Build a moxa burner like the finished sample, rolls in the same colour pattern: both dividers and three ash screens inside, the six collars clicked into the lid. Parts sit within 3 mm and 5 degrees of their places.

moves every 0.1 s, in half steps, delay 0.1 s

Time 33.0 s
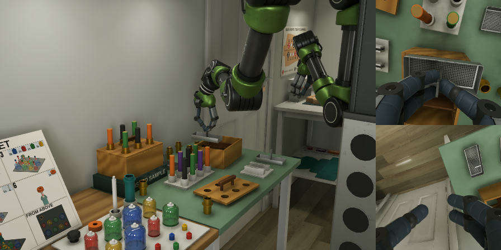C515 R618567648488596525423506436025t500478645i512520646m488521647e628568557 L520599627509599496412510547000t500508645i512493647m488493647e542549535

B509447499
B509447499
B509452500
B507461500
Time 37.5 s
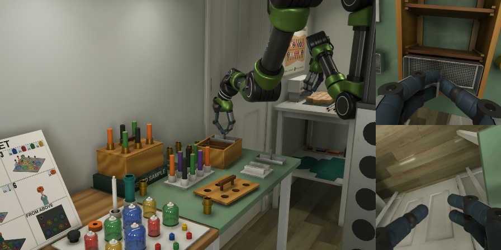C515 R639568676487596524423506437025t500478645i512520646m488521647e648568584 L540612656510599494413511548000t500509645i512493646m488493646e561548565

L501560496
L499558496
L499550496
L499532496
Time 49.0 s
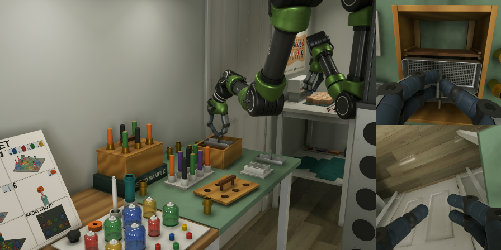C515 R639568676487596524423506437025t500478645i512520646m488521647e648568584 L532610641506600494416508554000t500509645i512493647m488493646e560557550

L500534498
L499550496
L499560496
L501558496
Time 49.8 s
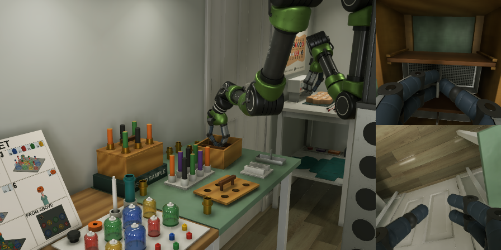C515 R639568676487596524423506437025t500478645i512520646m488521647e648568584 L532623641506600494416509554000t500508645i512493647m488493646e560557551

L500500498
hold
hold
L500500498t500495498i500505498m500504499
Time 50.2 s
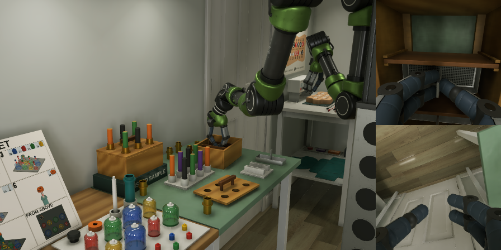C515 R639568676487596524423506437025t500478645i512520646m488521647e648568584 L532624641506600494416508554000t500508645i512493647m488493646e560557551

Lt500498499i500502499m500501499
Lt500501500i500499500m500499500
Lt500502500i500498500m500498500
Lt500503500i500497500m500497500
Lt500504500i500495500m500496500
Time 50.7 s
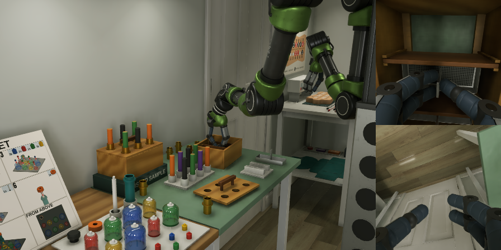C515 R639568676487596524423506437025t500478645i512520646m488521647e648568584 L532624641506600494416508554002t500510645i512491647m488492647e560557551

Lt500505500i500494500m500495500
Li500496500
Lm500497500
L499496496
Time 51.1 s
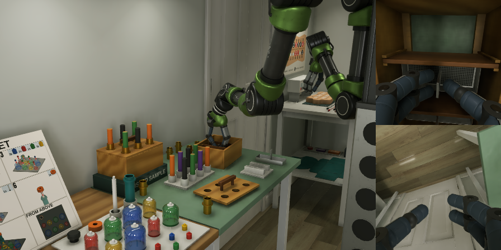C515 R639568676487596524423506437025t500478645i512520646m488521647e648568584 L532624641506600494416508554012t500515645i512486647m488487647e560557551

L499476496
L501450496
L507420496
L522406496t500501500i500499500m500499500
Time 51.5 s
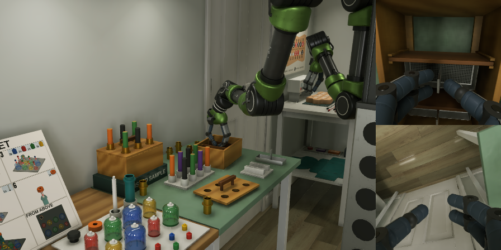C515 R639568676487596524423506437025t500478645i512520646m488521647e648568584 L532620641506600494416508554013t500516645i512486647m488486647e560557550

L563430489
L611468484500500498500
L649502478m500499500
L667518477
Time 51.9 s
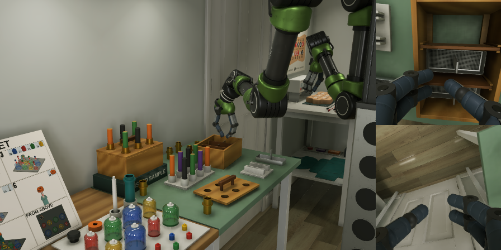C515 R639568676487596524423506437025t500478645i512520646m488521647e648568584 L543610640506600494416508554014t500516645i512485647m488485647e563558549

L672524473502498498500
L673524475
L660524476
L642522477
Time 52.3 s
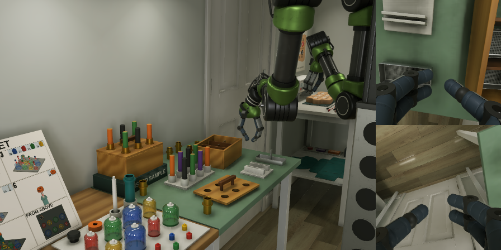C515 R639568676487596524423506437025t500478645i512520646m488521647e648568584 L566613637507600495416509553015t500516645i512485647m488485647e571560545

L609524482
L577524487
L543520491
hold
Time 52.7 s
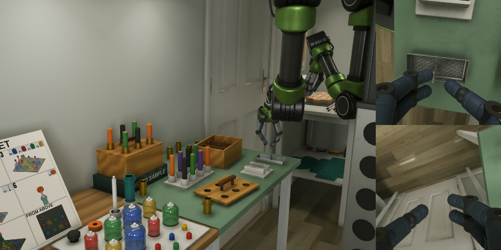C515 R639568676487596524423506437025t500478645i512520646m488521647e648568584 L586618635507600495416509553015t500516645i512485647m488485647e577560544

L507504496
L502500498502500498500
hold
L500498498
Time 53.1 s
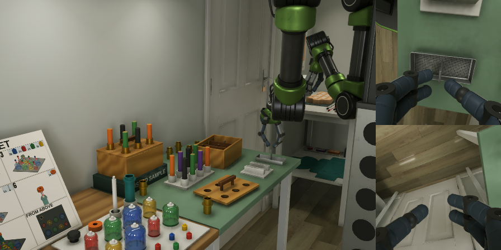C515 R639568676487596524423506437025t500478645i512520646m488521647e648568584 L588619635508600495416509553015t500516645i512485647m488485647e578560544

L500500498
L500514498
L499530496
L499540496
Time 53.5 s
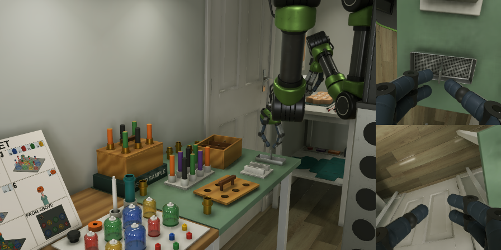C515 R639568676487596524423506437025t500478645i512520646m488521647e648568584 L588620635508600495416509553015t500516645i512485647m488485647e577560544

L499542496t500496500i500505500m500504500
L502532498i500506500m500505500
Lt500495500m500505500
L502508498t500495500i500506499m500505500
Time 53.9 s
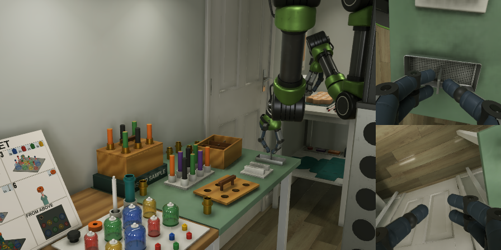C515 R639568676487596524423506437025t500478645i512520646m488521647e648568584 L588626635508600495416509553008t500513645i512489647m488488647e577560544

Lt500495500i500506500m500505500
Lt500495500i500505500m500505500
Lt500499500i500501500m500501500
Lt500496498i500504498m500503499
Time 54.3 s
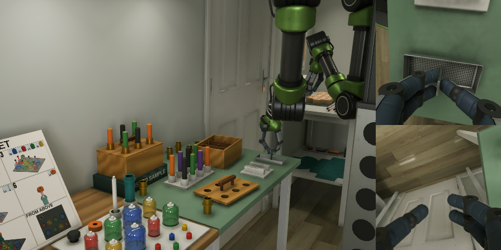C515 R639568676487596524423506437025t500478645i512520646m488521647e648568584 L588627635508600495416509553000t500509646i512493648m488492647e578560544

Lt500492496i500507496m500506497
L500496498t500490495i500509495m500508496
L497478496i500508496
L495454497i500507497m500507497
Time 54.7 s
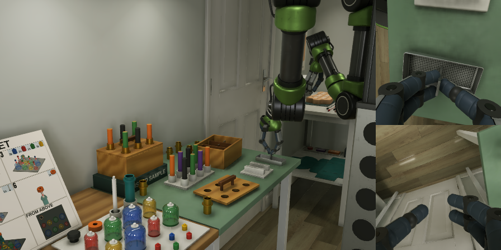C515 R639568676487596524423506437025t500478645i512520646m488521647e648568584 L588627634508600495416509553000t500508645i512494646m488493646e578560544

L481426496t500493498i500506498m500506498
L462406493
L427400490500498500500t500492497i500507497m500507497
L397404486t500491496i500508497
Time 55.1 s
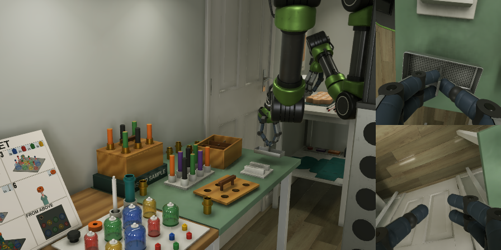C515 R639568676487596524423506437025t500478645i512520646m488521647e648568584 L584616634508600496416509553000t500508645i512493647m488492647e577561543

L370416481498496498500t500490495i500509496m500509496
L355426480498496498500
L345442480500496500500
L343460479500496500500
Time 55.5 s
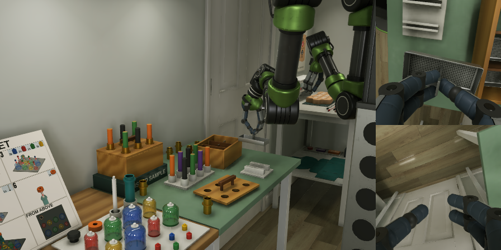C515 R639568676487596524423506437025t500478645i512520646m488521647e648568584 L565603632509599495415510551000t500508645i512494647m488493647e571562541

L339480479500496500500
L341496479500494500500
L353510481
L372518483
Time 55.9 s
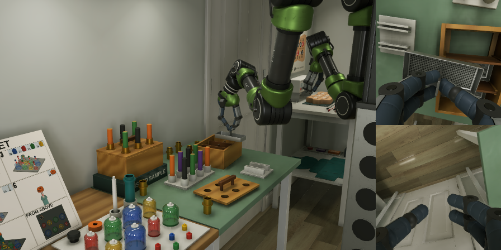C515 R639568676487596524423506437025t500478645i512520646m488521647e648568584 L540600629510599495414511549000t500508645i512494647m488493647e564562540

L405526486500498502500
L437528490500498502500t500493497i500508497m500508497
L466522493t500492496i500508496m500508496
L485512495t500494497i500506497m500506497
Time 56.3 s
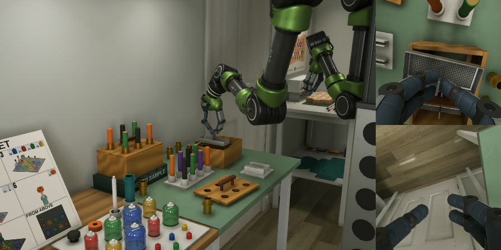C515 R638568676487596524423506437025t500478645i512520646m488521647e648568584 L525604628510599495413511548000t500508645i512494647m488493647e559562540

hold
hold
hold
L500500498500494500500
L502500498500486500500
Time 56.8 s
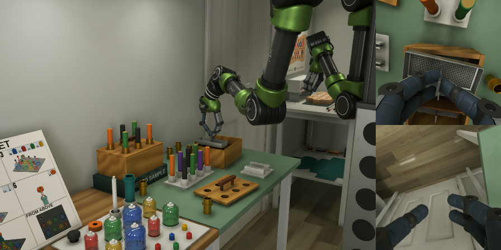C515 R639568676487596524423506437025t500478645i512520646m488521647e648568584 L524605627509599495413510548000t500508645i512494646m488493646e559562540

L502500498502482502500
L502500498502482502500
L502504498
L502508498500492500500
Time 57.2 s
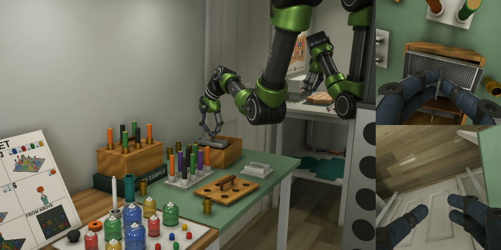C515 R639568676487596524423506437025t500478645i512520646m488521647e648568584 L524605627509600497409510541000t500508645i512494646m488493646e559562540

L500516498
L500520498
L500524498
L502522498
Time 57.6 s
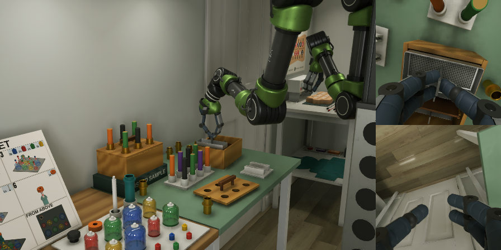C515 R639568676487596524423506437025t500478645i512520646m488521647e648568584 L524607627509600497408510538000t500508645i512494646m488493646e559562540

L502516498
hold
hold
hold
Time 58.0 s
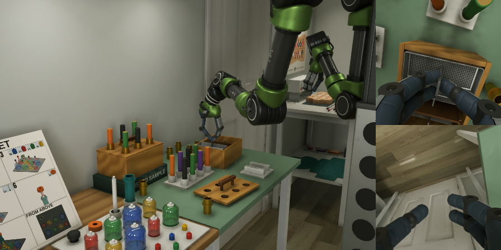C515 R639568676487596524423506437025t500478645i512520646m488521647e648568584 L524611627509600497408510538000t500508645i512494646m488493646e559562540

L500498498
hold
L500500498
L500514498
L500532498
L500550498
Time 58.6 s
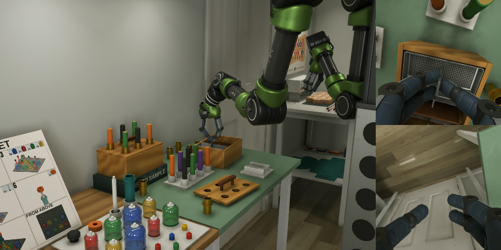C515 R639568676487596524423506437025t500478645i512520646m488521647e648568584 L524612627509600497408510538000t500508645i512494646m488493646e559562540

L501560496
L501558496
L501550496
L502532498
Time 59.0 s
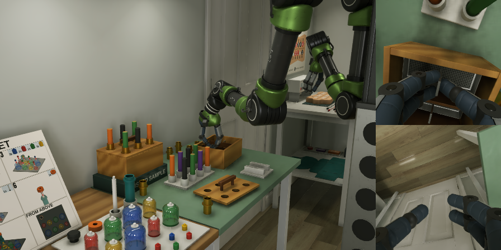C515 R639568676487596524423506437025t500478645i512520646m488521647e648568584 L524619627509599497408510538000t500508645i512494646m488493646e559562539

L500518498
hold
hold
hold
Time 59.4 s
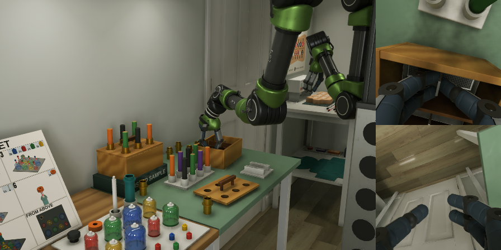C515 R639568676487596524423506437025t500478645i512520646m488521647e648568584 L524624627509599497408510538000t500508645i512494646m488493646e559562539

L502500498t500495498i500505498m500505498
Lt500498499i500502499m500502499
L502502498t500501500i500499500m500499500
Lt500502500i500498500m500498500
Lt500503500i500496500m500497500
L500500498t500504500i500495500m500495500
Lt500505500i500494500m500495500
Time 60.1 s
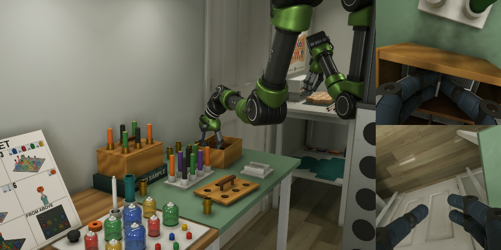C515 R639568676487596524423506437025t500478645i512520646m488521647e648568584 L525624627509600497408510538003t500511645i512491646m488490646e559562539

hold
L500494498
L500478498
L501454496
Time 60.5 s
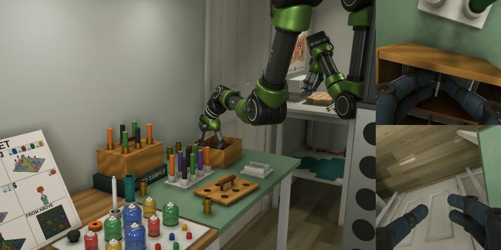C515 R639568676487596524423506437025t500478645i512520646m488521647e648568584 L524624627509600497408510538012t500515645i512486646m488486646e559562539

L500428492
L502412479500502500500t500505500i500495500m500495500
L507418444500508500500t500506500i500494500m500494500
L513436403500514502500i500494500
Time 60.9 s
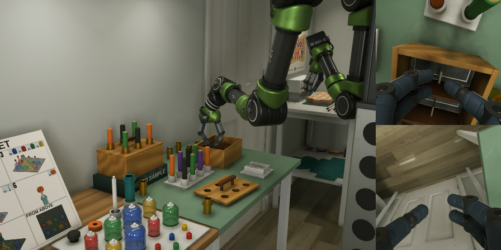C515 R639568676487596524423506437025t500478645i512520646m488521647e648568584 L524615627509600497408510538014t500516645i512485646m488485646e560562538

L516460368500518502500
L519480349500520502500
L519494341500522502500
L521504339500522502500
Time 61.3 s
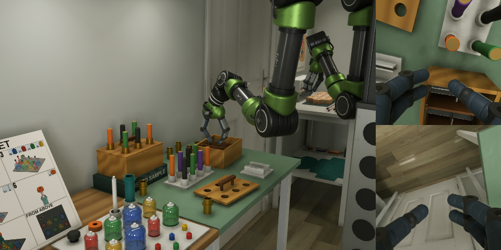C515 R639568676487596524423505437025t500478645i512520646m488521647e648568584 L527608610508600497411509545024t500521645i512480646m488480647e564566523

L521512339500522502500
L521520341500522502500
L521526343500520502500
L520532347500520502500
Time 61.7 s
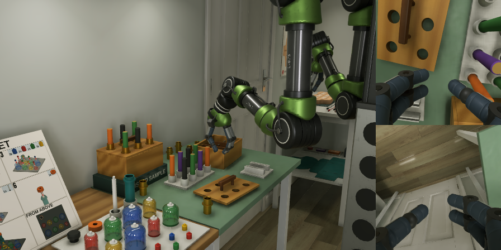C515 R639568676487596524423506437025t500478645i512520646m488521647e648568584 L530609586507600497417507556025t500521645i512480646m488480647e572567499

L517538364500518502500
L514544387500516502500
L511546424
L508544458
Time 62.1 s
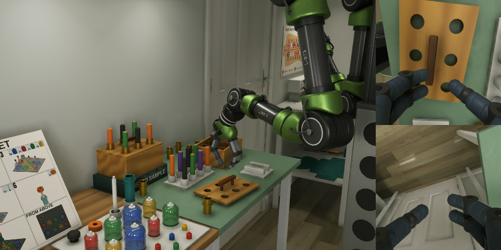C515 R639568676487596524423506437025t500478645i512520646m488521647e648568585 L532615564505600497423506564025t500521645i512480646m488480647e584562479

L504534481
hold
hold
hold
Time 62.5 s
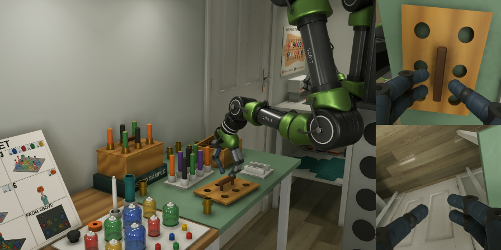C515 R639568676487596524423506437025t500478645i512520646m488521647e648568584 L533621559505600496425506566025t500521645i512480646m488480647e588560475

hold
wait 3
L500500502
hold
hold
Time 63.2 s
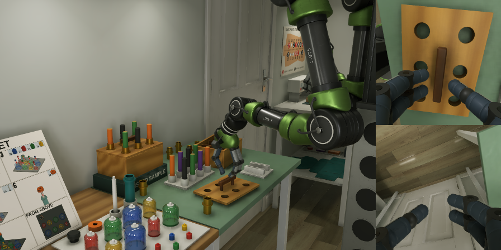C515 R639568676487596524423506437025t500478645i512520646m488521647e648568584 L533621559505600496425506566025t500521645i512480646m488480647e588560475

hold
L502512498
L502526498
L502536498
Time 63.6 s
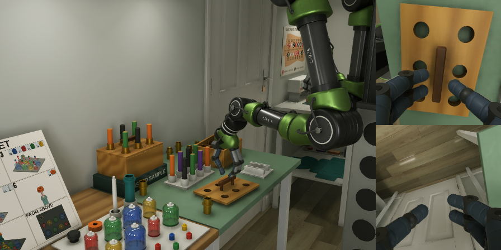C515 R639568676487596524423506437025t500478645i512520646m488521647e648568584 L533621559505600496425506566025t500521645i512480646m488480647e588560475

L502536498t500497500i500504500m500504500
L500526500t500496500i500505500m500505500
L500516500498500502500
L500508500t500496500i500505500m500505500
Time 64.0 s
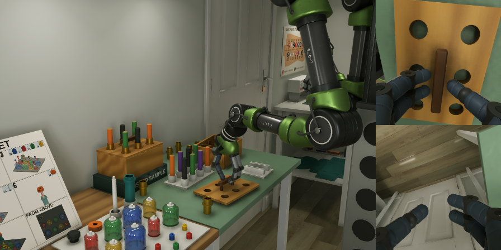C515 R639568676487596524423506437025t500478645i512520646m488521647e648568584 L533627559505600496425506566019t500519645i512483647m488483647e588560476

Lt500496500i500505500m500505500
L502502498500500500500t500496500i500505500m500505500
Lt500496501i500505500m500499500
Lt500495498i500505498m500505498
Lt500482491i500514493m500515493
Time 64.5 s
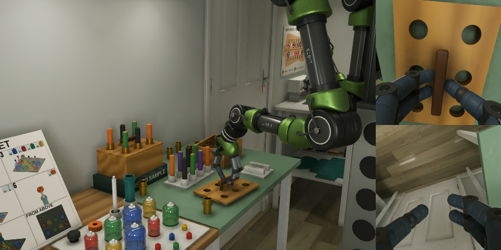C515 R639568676487596524423506437025t500478645i512520646m488521647e648568584 L533627559504600496425506566011t500515646i512487647m488486647e587560476

L500496498t500471481i500524487m500525487
L500476498t500468479i500526486m500527486
L500450500i500526486
L501418506t500470482i500527486m500527486
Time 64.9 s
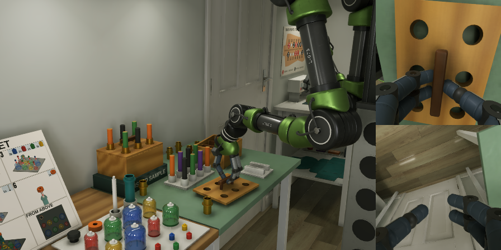C515 R638568676487596524423506437025t500478645i512520646m488521647e648568584 L533626559504600496425506565007t500512643i512488646m488488646e587560476

L501392514t500471482
L501376535500498500500
L500372559500496500500
L501388596500492498500
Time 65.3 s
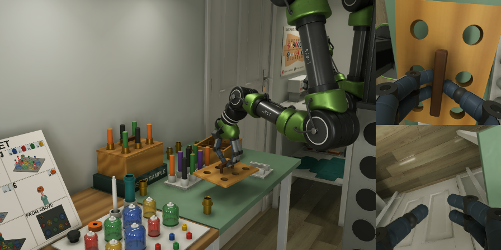C515 R639568676487596524423506437025t500478645i512520646m488521647e648568584 L533611562504600496424506565007t500512643i512488646m488488646e586561476

L501408626500490498500
L502430651498488498500
L500446663498488498500
L501460669498488498500
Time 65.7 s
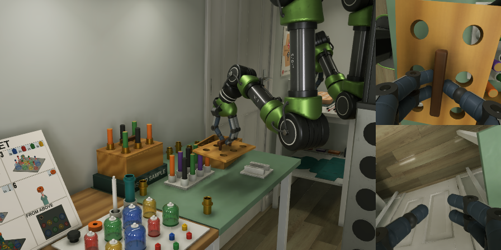C515 R638568676487596524423506437025t500478645i512520646m488521647e648568584 L533597581505600496421507561007t500512643i512488646m488488646e575566493

L500474671500488498500
L502488673500486498500
L500500671500486498500
L500514669500486498500
